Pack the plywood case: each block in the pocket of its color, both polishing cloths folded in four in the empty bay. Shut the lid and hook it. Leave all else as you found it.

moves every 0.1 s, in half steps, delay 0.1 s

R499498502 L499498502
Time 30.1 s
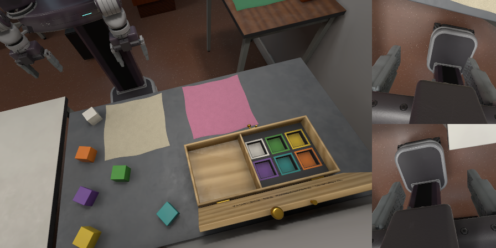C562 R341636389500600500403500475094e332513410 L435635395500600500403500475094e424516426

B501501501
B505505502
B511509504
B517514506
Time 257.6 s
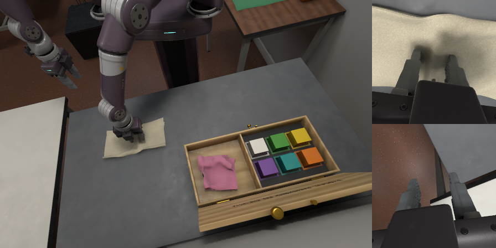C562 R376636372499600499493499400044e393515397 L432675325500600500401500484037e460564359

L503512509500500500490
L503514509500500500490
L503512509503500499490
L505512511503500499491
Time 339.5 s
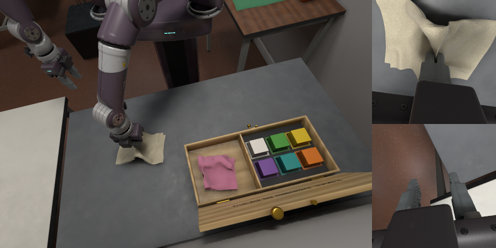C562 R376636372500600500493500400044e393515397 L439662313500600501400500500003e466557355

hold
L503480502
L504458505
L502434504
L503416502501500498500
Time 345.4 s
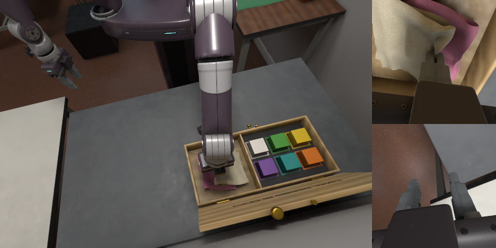C562 R376636372500600500493500400044e393515397 L508663288500600501402500479003e507561341

L467530494
L472526495497500501527
L482512497
L493498500500500500500
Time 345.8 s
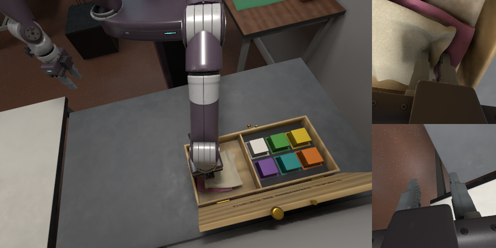C562 R376636372500600500493500400044e393515397 L502669286500600500402500479030e504567340

L499480502
L501464503
L502442504497500501500
L502424504
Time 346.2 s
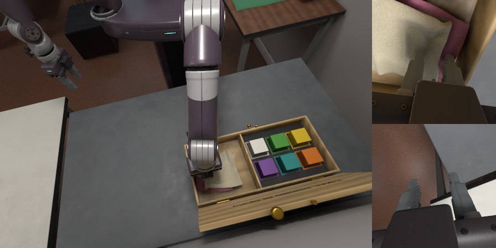C562 R376636372500600500493500400044e393515397 L502661286500600499402500479030e504560342

L502416504
L502418504500500500500
L502434504
L502454504
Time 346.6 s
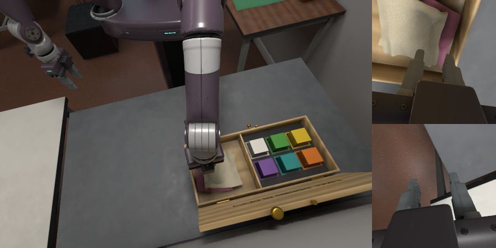C562 R376636372500600500493500400044e393515397 L502644287500600498402500479030e504547345

L503476502
L502490501
hold
hold
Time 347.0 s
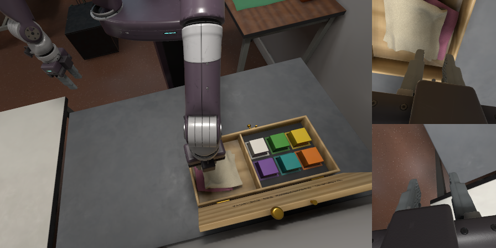C562 R376636372500600500493500400044e393515397 L502641287500600499402500479030e504545346

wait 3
L499498502
hold
hold
L501498503
L503496502498500499503
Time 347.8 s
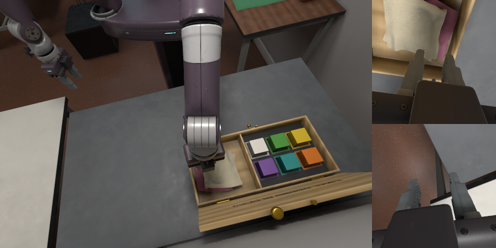C562 R376636372500600500493500400044e393515397 L502641287500600499402500479030e504545346

L510484500494500498500
L519466494490500498506
L530444484482500497500
L540426481476500496506
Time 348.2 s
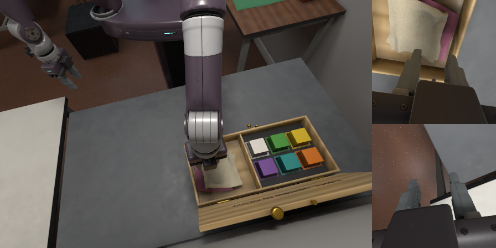C562 R376636372500600500493500400044e393515397 L505636286502600493402500479037e506539349

L546416476473500493500
L547414471473500493504
L548414465473500493500
L550418459473500493500
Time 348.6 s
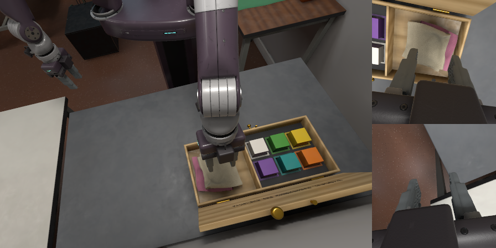C562 R376636372500600500493500400044e393515397 L515618279506596472402500479047e510527356

L551422450473500493500
L550426445475500495503
L549434439476500496500
L547444440477500494500
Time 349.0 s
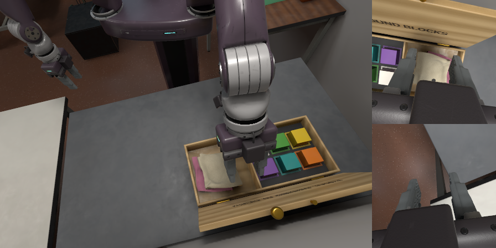C562 R376636372500600500493500400044e393515397 L526602268510588454402500479050e514524358

L536458452482500495500
L524472468488500496500
L511484484
L502494497497500501500
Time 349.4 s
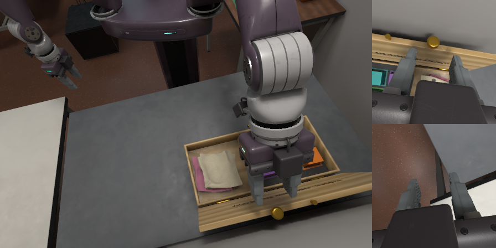C562 R376636372500600500493500400044e393515397 L533594258512582445402500479050e516526356

hold
L501498503
L502502501500500500495
L503512495
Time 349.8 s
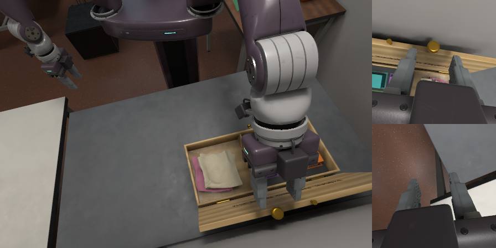C562 R376636372500600500493500400044e393515397 L533594258512582444402500479050e516527356

L505522489500500500496
L505528482
L506532480
L505530482
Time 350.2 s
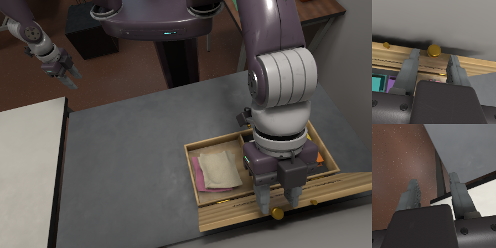C562 R376636372500600500493500400044e393515397 L534599254512582444402500479042e517533352

L503522485
L502510494
hold
L501500503
